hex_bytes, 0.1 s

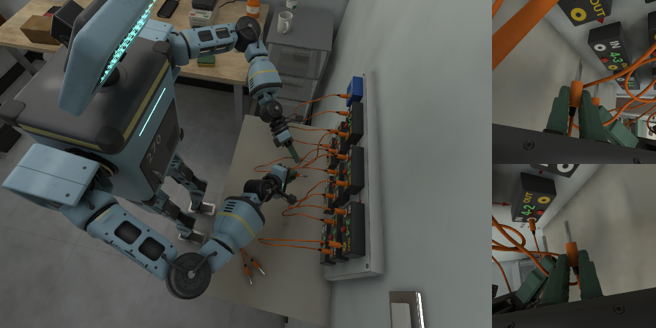R 179 797 383, 66 54 52, -14 77 -63, 13. L 202 799 452, 50 49 -71, -15 -76 -64, 13. Base. Camera 896, 0 88 47, 100 0 0

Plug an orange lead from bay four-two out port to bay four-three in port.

8127FE80E800800800FF08097FE811800800800FEF800800800
